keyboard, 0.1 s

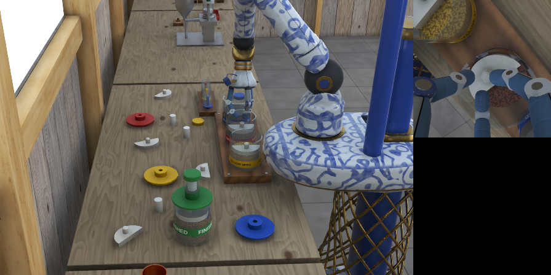R 123 826 1723, 0 95 -32, -35 30 89, 20, tips 0 -18 146, 16 9 147, -15 9 146. Base. Camera 1749, 0 47 88, 100 0 0

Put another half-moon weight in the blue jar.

-
